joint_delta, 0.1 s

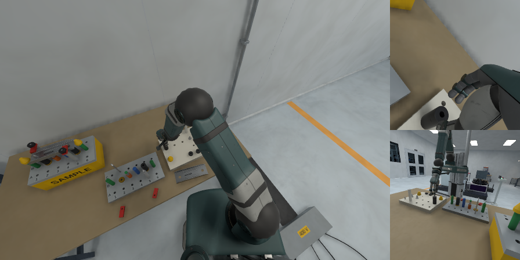R joints -39 48 109 -14 0, 487 372 122, 0 0 -100, 77 64 0, 42, tips 15 18 124, 24 75 126, 6 76 125. Torso joints 775. Base. Head 0 54. Camera 13 173 898, 59 0 -81, 0 -100 0

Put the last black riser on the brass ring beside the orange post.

R503504499496500501t500500500i500500500m500501500 B500500500
